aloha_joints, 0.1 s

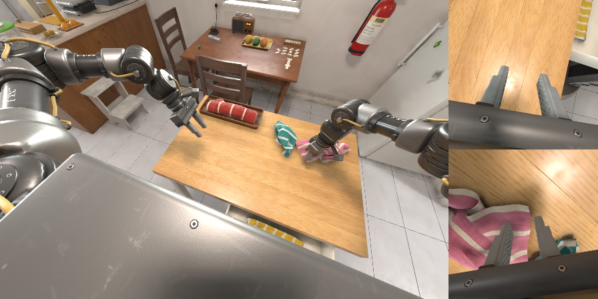R joints 84 19 -112 68 -65 0 89, 611 -229 891, 6 -3 -100, -78 63 -6, 31. L joints 92 63 -101 119 -52 16 -116, 444 258 1053, 1 -57 -82, -100 -8 5, 41. Torso joints 839. Base. Camera 114 26 1521, 50 20 -84, 37 -93 0
[1.611, 1.100, -1.760, 2.069, -0.911, 0.279, -2.026, 0.37, 1.458, 0.340, -1.955, 1.181, -1.127, -0.006, 1.553, 0.28, 0.839, 0.000, 0.000, 0.000]

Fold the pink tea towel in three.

[1.611, 1.100, -1.760, 2.070, -0.910, 0.279, -2.026, 0.37, 1.421, 0.314, -1.962, 1.102, -1.106, 0.013, 1.528, 0.28, 0.839, 0.000, 0.000, 0.000]
